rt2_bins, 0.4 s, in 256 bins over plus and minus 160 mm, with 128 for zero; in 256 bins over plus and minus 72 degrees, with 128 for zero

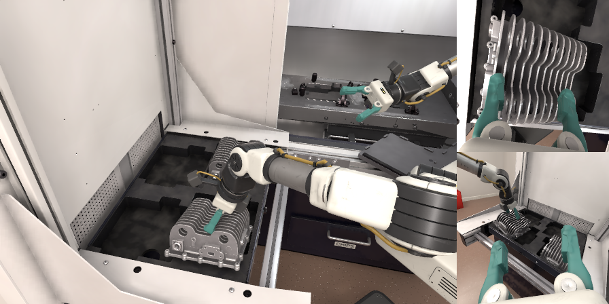R 346 101 1157, 22 97 -9, 89 -16 42, 72. L 343 511 983, 29 24 -93, 65 -76 0, 72. Camera -131 776 1564, 68 -43 -59, -53 -85 0

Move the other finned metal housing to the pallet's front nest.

0 128 128 128 128 128 128 0 128 128 127 128 128 128 0
